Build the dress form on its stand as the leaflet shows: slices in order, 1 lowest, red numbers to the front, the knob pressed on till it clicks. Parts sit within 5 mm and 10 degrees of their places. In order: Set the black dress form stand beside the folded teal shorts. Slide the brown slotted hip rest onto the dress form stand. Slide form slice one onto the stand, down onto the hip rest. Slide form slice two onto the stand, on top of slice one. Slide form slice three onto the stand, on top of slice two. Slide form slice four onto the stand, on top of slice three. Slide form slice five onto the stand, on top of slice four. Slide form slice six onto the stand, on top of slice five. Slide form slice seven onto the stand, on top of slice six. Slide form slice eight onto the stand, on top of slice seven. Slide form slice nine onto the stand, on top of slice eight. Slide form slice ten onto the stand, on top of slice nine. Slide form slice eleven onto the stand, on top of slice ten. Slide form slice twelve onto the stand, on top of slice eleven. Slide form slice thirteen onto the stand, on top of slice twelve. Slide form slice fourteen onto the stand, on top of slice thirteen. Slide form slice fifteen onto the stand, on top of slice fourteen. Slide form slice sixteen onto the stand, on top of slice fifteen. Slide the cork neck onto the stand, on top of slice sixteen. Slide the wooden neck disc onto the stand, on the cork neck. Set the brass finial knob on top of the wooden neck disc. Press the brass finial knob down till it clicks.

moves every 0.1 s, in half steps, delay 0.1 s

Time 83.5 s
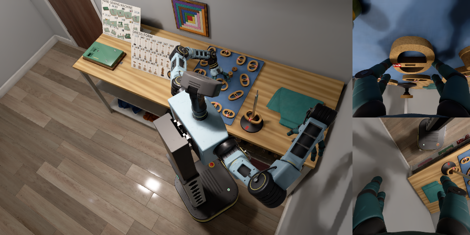C558 R586752356500600500451500587111t519434631i519566631m481566631r481434631e535715302 L519868529531581450585500552072t520546631i519457631m481446631r481554631e456775518

L502416489
L509396477500498500500
L519384459500496500500
L528380444500494500500
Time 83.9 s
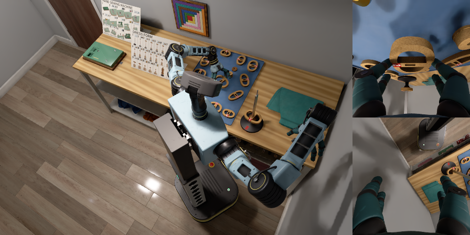C558 R586752356500600500451500587111t519434631i519566631m481566631r481434631e535715302 L520855528531581450585500553072t520546631i519457631m481446631r481554631e450770518

L534378432498492501500
L538378427498492501500
L537378425498492501500
L536378424499492498500
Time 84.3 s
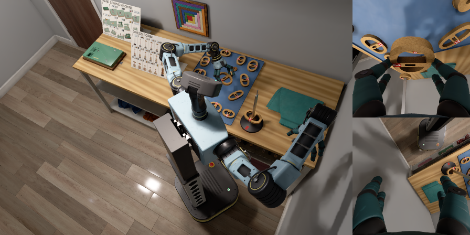C558 R586752356500600500451500587111t519434631i519566631m481566631r481434631e535715302 L525835517533581452582500557072t520546631i519457631m481446631r481554631e441766517

L536378424499492498500
L536380424499492498500
L536380424497492499500
L536380424498492501500
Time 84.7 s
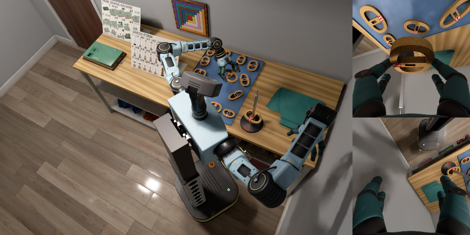C558 R586752356500600500451500587111t519434631i519566631m481566631r481434631e535715302 L531816506536581454579500561072t520546631i519457631m481446631r481554631e437764516

L538380423498492501500e525474505
L538380423497492499500e530468506
L537380425499490498500e538462506
L536380424499490498500e542458506
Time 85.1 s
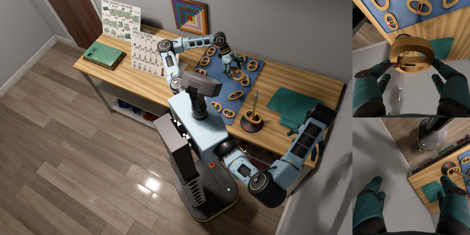C558 R586753356500600500451500587111t519434631i519566631m481566631r481434631e535715302 L538797494538581455576500565072t520546631i519457631m481446631r481554631e440760517

L536382424500492500500
L537384421500492500500
L541394413499492498500
L546410405497492499500
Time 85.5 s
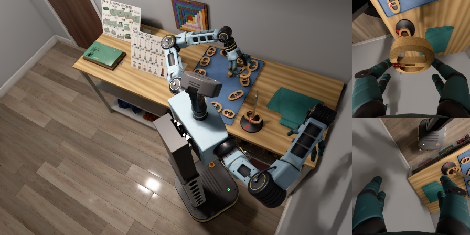C558 R586752356500600500451500587111t519434631i519566631m481566631r481434631e535715302 L544778482540582458573500569072t520546631i519457631m481446631r481554631e448753517

L551438395497494499500
L554462388499494498500e578444484
L552484387499494498500e579448479
L550498391e577452476
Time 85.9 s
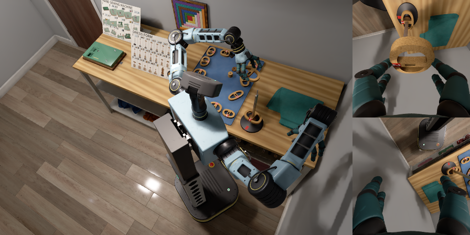C558 R586753356500600500451500587111t519434631i519566631m481566631r481434631e535715302 L553768465541582459570500571072t520546631i519457631m481446631r481554631e460744516

L541506409
L532506431499498498500
L517504460
L507502481
